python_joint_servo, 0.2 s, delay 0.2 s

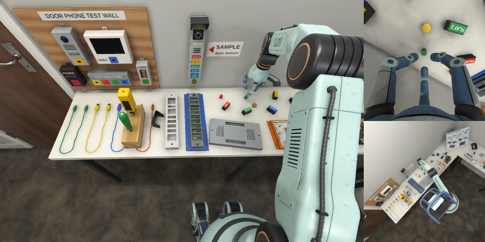R joints 13 46 68 2 57 -112, 595 -142 70, 1 0 -100, -13 99 -1, 30, tips 0 -23 147, 20 12 146, -20 12 146. Torso joints 249. Base. Camera 41 209 682, 52 -1 -85, -1 -100 0
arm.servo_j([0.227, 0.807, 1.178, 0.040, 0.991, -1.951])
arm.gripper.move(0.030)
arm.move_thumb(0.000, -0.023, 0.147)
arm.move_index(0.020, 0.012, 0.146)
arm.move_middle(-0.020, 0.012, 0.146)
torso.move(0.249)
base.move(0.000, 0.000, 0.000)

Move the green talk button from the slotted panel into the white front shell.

arm.servo_j([0.225, 0.837, 1.185, 0.041, 0.956, -1.951])
arm.gripper.move(0.027)
arm.move_thumb(0.000, -0.021, 0.147)
arm.move_index(0.019, 0.011, 0.146)
arm.move_middle(-0.019, 0.011, 0.146)
